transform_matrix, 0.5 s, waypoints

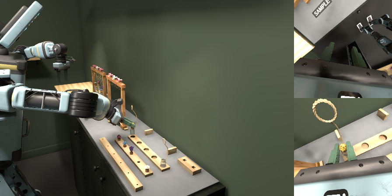R 578 -239 96, 80 -21 -57, -26 -96 -2, 20. L 347 362 237, -1 -1 -100, -76 -65 2, 51. Base. Camera 107 -1226 602, 47 83 -31, 87 -49 1
right matrix: 0.542 -0.263 0.798 0.578 -0.162 -0.965 -0.208 -0.239 0.825 -0.017 -0.566 0.096; gripper: 0.020
left matrix: 0.647 -0.763 -0.012 0.347 -0.763 -0.646 -0.014 0.362 0.003 0.018 -1.000 0.237; gripper: 0.051
base: 0.000 0.000 0.000

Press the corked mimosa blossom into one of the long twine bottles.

right matrix: 0.562 -0.101 0.821 0.526 -0.077 -0.995 -0.069 -0.073 0.824 -0.025 -0.566 0.130; gripper: 0.000
left matrix: 0.646 -0.763 -0.012 0.348 -0.763 -0.646 -0.014 0.362 0.003 0.018 -1.000 0.236
